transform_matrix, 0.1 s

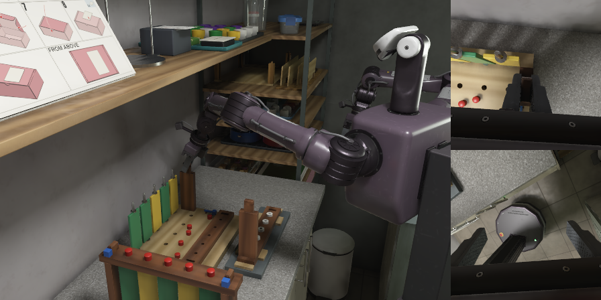R 440 -345 232, 5 29 -96, 11 -95 -29, 110. L 714 268 200, 36 22 -91, 51 -86 0, 12. Base. Camera -476 1026 828, 73 -58 -37, -62 -78 0
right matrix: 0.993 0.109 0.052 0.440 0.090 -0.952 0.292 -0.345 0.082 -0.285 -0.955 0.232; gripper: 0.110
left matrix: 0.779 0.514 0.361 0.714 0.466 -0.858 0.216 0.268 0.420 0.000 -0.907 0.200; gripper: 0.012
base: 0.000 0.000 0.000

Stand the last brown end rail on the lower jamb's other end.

left matrix: 0.779 0.514 0.359 0.714 0.466 -0.858 0.215 0.268 0.418 -0.001 -0.908 0.209; gripper: 0.000
